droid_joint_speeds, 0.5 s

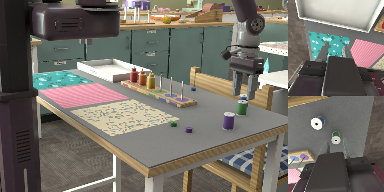R joints 23 64 9 79 0 28 -22, 486 -371 71, 0 0 -100, -1 -100 0, 46. L joints 35 24 33 112 0 12 -35, 312 362 160, 0 0 -100, -1 -100 0, 46. Torso joints 814. Base. Camera -456 -1074 378, 58 76 -28, 80 -60 3

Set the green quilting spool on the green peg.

[0.00, 0.19, 0.01, -0.15, 0.00, -0.06, 0.00, 0.51, 0.00, 0.00, 0.00, 0.00, 0.00, 0.00, 0.00, 0.51, 0.000, 0.000, 0.000, 0.000]
